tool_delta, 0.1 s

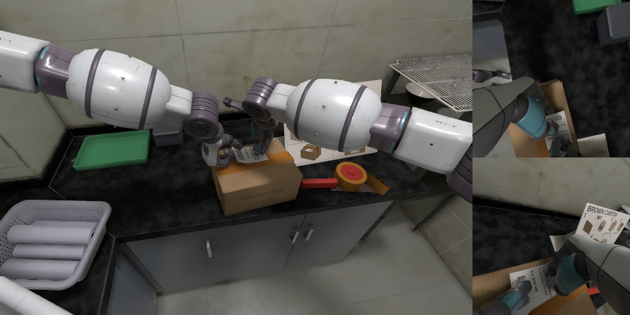R 77 547 576, -11 98 -17, 48 20 85, 0, tips 20 47 152, 30 60 153, 6 62 153. L -5 531 547, 66 55 51, 50 -83 25, 6, tips 22 -40 154, 23 -79 156, 9 -54 93. Base. Head 20 46. Camera 701, 0 72 70, 100 0 0

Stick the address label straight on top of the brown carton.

R500500508501499500501t501502499i500504502m500501501 L508491484500500500498t500500500i500504499m500500500 B500500500
